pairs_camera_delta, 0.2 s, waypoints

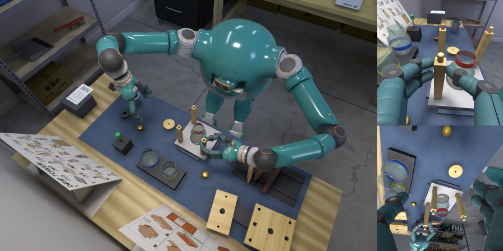R -173 -72 889, 28 54 79, 15 -84 52, 100, tips 0 -59 145, 12 58 147, -12 58 147. L 66 67 900, -81 -20 55, 50 -74 45, 16, tips 0 17 145, 12 -17 147, -12 -17 146. Base. Camera 943, -3 -53 -85

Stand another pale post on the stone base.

R: position x=+0 y=+0 z=+0 grip=+1 thumb thumb_x=+0 thumb_y=+0 thumb_z=+0 index index_x=+0 index_y=+0 index_z=+0 middle middle_x=+0 middle_y=+1 middle_z=+0 | L: position x=+17 y=-4 z=-23 rotation rx=+1.9 ry=+2.9 rz=-2.5 grip=+7 thumb thumb_x=+0 thumb_y=+5 thumb_z=+0 index index_x=+0 index_y=-5 index_z=+0 middle middle_x=+0 middle_y=-5 middle_z=+0 | base forward=+0 left=+0 turn_left=+0.0
